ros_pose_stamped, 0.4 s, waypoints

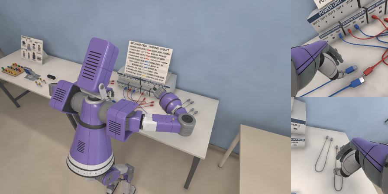R 469 -305 192, 8 6 -100, 78 -62 2, 25, tips 15 26 125, 24 67 125, 7 67 125, -10 40 66. L 463 258 54, 2 -11 -99, -100 -5 -2, 25, tips 15 -27 125, 24 -67 126, 6 -67 126, -10 -40 66. Base. Camera -383 -543 1113, 64 33 -69, 44 -90 -3
right_pose: {position: {x: 0.4691, y: -0.3053, z: 0.1920}, orientation: {x: -0.899, y: -0.436, z: -0.047, w: 0.009}}
right_gripper: {position: 0.0252}
right_thumb: {thumb_x: 0.0150, thumb_y: 0.0265, thumb_z: 0.1245}
right_index: {index_x: 0.0237, index_y: 0.0667, index_z: 0.1250}
right_middle: {middle_x: 0.0068, middle_y: 0.0666, middle_z: 0.1251}
right_ring: {ring_x: -0.0100, ring_y: 0.0400, ring_z: 0.0659}
left_pose: {position: {x: 0.4628, y: 0.2582, z: 0.0541}, orientation: {x: 0.724, y: -0.687, z: 0.047, w: 0.034}}
left_gripper: {position: 0.0252}
left_thumb: {thumb_x: 0.0147, thumb_y: -0.0268, thumb_z: 0.1247}
left_index: {index_x: 0.0239, index_y: -0.0669, index_z: 0.1257}
left_middle: {middle_x: 0.0060, middle_y: -0.0670, middle_z: 0.1256}
left_ring: {ring_x: -0.0101, ring_y: -0.0401, ring_z: 0.0659}
base: {forward: 0.0000, left: 0.0000, turn_left: 0.000}

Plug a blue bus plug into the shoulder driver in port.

right_pose: {position: {x: 0.4690, y: -0.3050, z: 0.1922}, orientation: {x: -0.899, y: -0.436, z: -0.047, w: 0.009}}
right_gripper: {position: 0.0256}
right_thumb: {thumb_x: 0.0148, thumb_y: 0.0266, thumb_z: 0.1245}
right_middle: {middle_x: 0.0067, middle_y: 0.0660, middle_z: 0.1250}
right_ring: {ring_x: -0.0100, ring_y: 0.0400, ring_z: 0.0660}
left_pose: {position: {x: 0.4618, y: 0.2457, z: 0.0153}, orientation: {x: 0.724, y: -0.687, z: 0.047, w: 0.030}}
left_gripper: {position: 0.0255}
left_thumb: {thumb_x: 0.0144, thumb_y: -0.0269, thumb_z: 0.1246}
left_index: {index_x: 0.0239, index_y: -0.0673, index_z: 0.1253}
left_middle: {middle_x: 0.0060, middle_y: -0.0668, middle_z: 0.1255}
left_ring: {ring_x: -0.0100, ring_y: -0.0401, ring_z: 0.0660}
base: {forward: -0.0002, left: 0.0000, turn_left: 0.000}
